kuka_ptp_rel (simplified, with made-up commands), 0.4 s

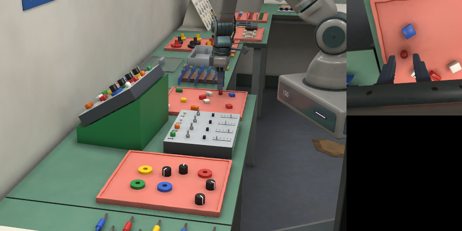R joints 39 43 -27 119 42 28 -68, 266 -380 830, 0 0 -100, 50 87 0, 30. Torso joints 546. Base. Camera 979 1271 1420, -28 -89 -37, -95 30 0

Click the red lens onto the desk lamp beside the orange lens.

PTP_REL {A1 1.90, A2 2.16, A3 2.44, A4 -0.43, A5 1.52, A6 -2.25, A7 -1.41}
